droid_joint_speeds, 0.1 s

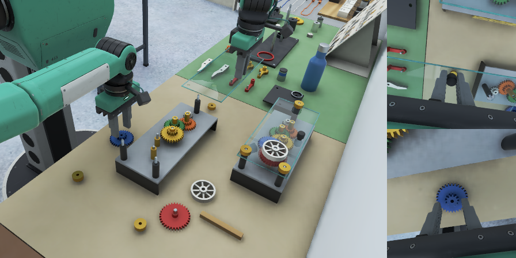R joints 88 36 -98 132 -97 84 -84, 387 -102 40, 0 0 -100, 1 -100 0, 36. L joints 96 41 -89 103 95 -94 62, 578 184 150, 0 0 -100, 0 -100 0, 17. Torso joints 501. Base. Camera 843 -570 605, -35 67 -65, 85 52 9

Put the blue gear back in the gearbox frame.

[-0.08, 0.00, -0.06, -0.03, -0.12, -0.04, 0.03, 0.68, 0.00, 0.00, 0.00, 0.00, 0.00, 0.00, 0.00, 1.00, 0.000, 0.000, 0.000, 0.00]
